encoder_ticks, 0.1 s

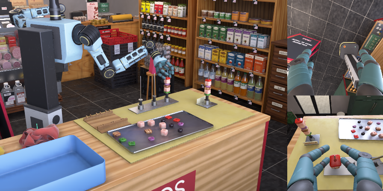R joints 28 -5 38 102 -68 -92 143, 368 -572 185, -26 -72 -64, -94 34 0, 25, tips 19 -21 131, 19 21 131, -19 22 131, -19 -21 131. L joints 123 75 -111 111 102 -98 126, 418 343 302, 0 0 -100, 0 -100 0, 112, tips 19 66 131, 19 -66 131, -19 -66 131, -19 66 131. Torso joints 823. Base. Camera -1313 -1493 751, 79 51 -34, 55 -84 0
2367,1987,2475,3204,1275,1000,3670,25,19,-21,131,19,21,131,-19,22,131,-19,-21,131,3452,2901,790,3314,3210,934,3477,112,19,66,131,19,-66,131,-19,-66,131,-19,66,131,823,0,0,2048

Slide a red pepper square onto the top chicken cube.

2370,1988,2476,3198,1275,998,3669,34,19,-27,131,19,27,131,-19,20,130,-19,-18,129,3452,2900,790,3313,3211,933,3478,112,19,66,131,19,-66,131,-19,-66,131,-19,66,131,822,0,0,2048
